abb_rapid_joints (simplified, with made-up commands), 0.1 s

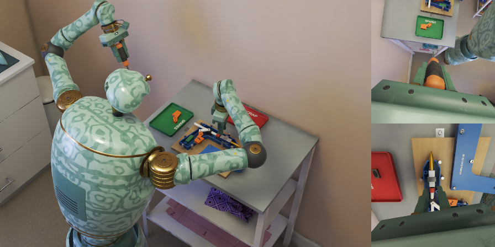R joints 108 41 -76 107 -133 129 92, 529 -182 85, 0 0 -100, -95 -30 0, 22. L joints 124 69 -65 106 -103 135 92, 448 293 257, 0 -43 -90, -100 0 0, 31. Torso joints 149. Base. Camera -623 -1019 1514, 53 48 -70, 67 -75 0
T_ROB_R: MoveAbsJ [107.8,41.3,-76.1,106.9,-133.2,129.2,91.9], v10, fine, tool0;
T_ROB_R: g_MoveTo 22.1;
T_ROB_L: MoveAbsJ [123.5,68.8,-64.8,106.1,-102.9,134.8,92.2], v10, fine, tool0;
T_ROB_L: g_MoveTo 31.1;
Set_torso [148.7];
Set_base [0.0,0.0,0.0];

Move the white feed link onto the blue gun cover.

T_ROB_R: MoveAbsJ [110.8,35.4,-77.9,106.8,-130.2,128.2,80.8], v300, fine, tool0;
T_ROB_L: MoveAbsJ [123.5,68.8,-64.8,106.1,-102.9,134.7,92.3], v10, fine, tool0;
T_ROB_L: g_MoveTo 0.0;
Set_base [0.0,-0.1,0.0];
